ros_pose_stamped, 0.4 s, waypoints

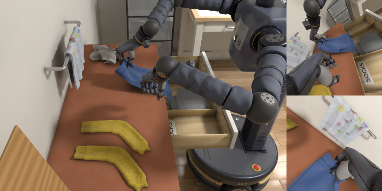R 648 45 852, 10 0 -99, 99 -1 10, 0, tips 15 31 124, 21 46 124, 5 46 125, -13 47 121, -28 48 110. L 508 276 870, 0 -1 -100, -34 94 -1, 31, tips 15 -24 124, 21 -69 125, 4 -70 125, -13 -70 122, -28 -72 109. Base. Camera 573 1121 1550, -1 -77 -63, -100 1 0
right_pose: {position: {x: 0.6476, y: 0.0452, z: 0.8524}, orientation: {x: 0.709, y: 0.703, z: 0.037, w: 0.036}}
right_gripper: {position: 0.0000}
right_thumb: {thumb_x: 0.0151, thumb_y: 0.0312, thumb_z: 0.1237}
right_index: {index_x: 0.0213, index_y: 0.0459, index_z: 0.1242}
right_middle: {middle_x: 0.0049, middle_y: 0.0459, middle_z: 0.1247}
right_ring: {ring_x: -0.0129, ring_y: 0.0474, ring_z: 0.1212}
right_little: {little_x: -0.0280, little_y: 0.0485, little_z: 0.1096}
left_pose: {position: {x: 0.5077, y: 0.2764, z: 0.8702}, orientation: {x: 0.172, y: -0.985, z: 0.003, w: 0.001}}
left_gripper: {position: 0.0307}
left_thumb: {thumb_x: 0.0147, thumb_y: -0.0239, thumb_z: 0.1241}
left_index: {index_x: 0.0211, index_y: -0.0693, index_z: 0.1252}
left_middle: {middle_x: 0.0039, middle_y: -0.0699, middle_z: 0.1252}
left_ring: {ring_x: -0.0127, ring_y: -0.0699, ring_z: 0.1217}
left_little: {little_x: -0.0276, little_y: -0.0717, little_z: 0.1093}
base: {forward: 0.0000, left: 0.0000, turn_left: 0.000}

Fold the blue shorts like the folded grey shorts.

right_pose: {position: {x: 0.6858, y: 0.0446, z: 0.8263}, orientation: {x: 0.709, y: 0.704, z: 0.028, w: 0.030}}
right_thumb: {thumb_x: 0.0198, thumb_y: 0.0713, thumb_z: 0.1037}
right_index: {index_x: 0.0174, index_y: 0.0248, index_z: 0.1121}
right_middle: {middle_x: 0.0049, middle_y: 0.0365, middle_z: 0.1184}
right_ring: {ring_x: -0.0129, ring_y: 0.0473, ring_z: 0.1211}
right_little: {little_x: -0.0277, little_y: 0.0493, little_z: 0.1095}
left_pose: {position: {x: 0.5077, y: 0.2767, z: 0.8702}, orientation: {x: 0.172, y: -0.985, z: 0.003, w: 0.001}}
left_gripper: {position: 0.0311}
left_thumb: {thumb_x: 0.0147, thumb_y: -0.0233, thumb_z: 0.1239}
left_index: {index_x: 0.0211, index_y: -0.0696, index_z: 0.1254}
left_middle: {middle_x: 0.0038, middle_y: -0.0696, middle_z: 0.1253}
left_ring: {ring_x: -0.0128, ring_y: -0.0701, ring_z: 0.1217}
left_little: {little_x: -0.0273, little_y: -0.0718, little_z: 0.1094}
